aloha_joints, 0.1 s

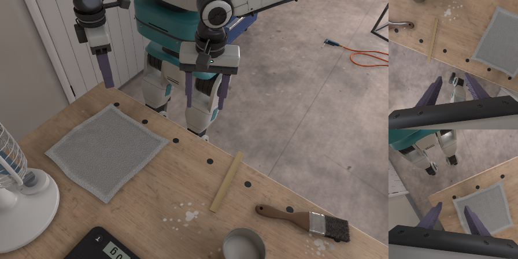R joints 100 12 -91 99 -80 90 -61, 387 13 125, 0 -1 -100, 54 84 -1, 70. L joints -14 122 18 132 -65 72 -102, 319 308 138, 0 1 -100, 51 -86 -1, 70. Torso joints 383. Camera 769 559 665, -53 -33 -78, -57 82 5
[-0.252, 2.126, 0.318, 2.298, -1.143, 1.250, -1.786, 0.55, 1.750, 0.202, -1.589, 1.721, -1.391, 1.569, -1.060, 0.55, 0.383]

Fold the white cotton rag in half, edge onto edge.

[-0.467, 2.305, 0.403, 2.211, -1.117, 1.065, -1.460, 0.40, 1.713, 0.201, -1.639, 1.710, -1.435, 1.509, -0.770, 0.40, 0.383]
